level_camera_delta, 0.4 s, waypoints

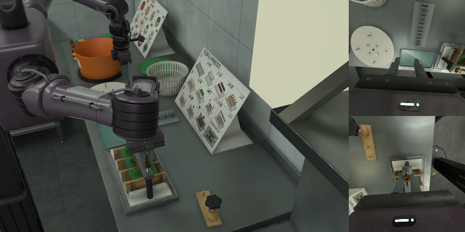R -103 825 899, 1 100 0, -94 1 -34, 17. L -227 777 1406, 0 100 0, 35 0 -94, 40. Base. Camera 1008, -1 58 81, 100 2 0

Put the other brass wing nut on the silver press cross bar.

R499504499500500500491 L500500500 B500500500
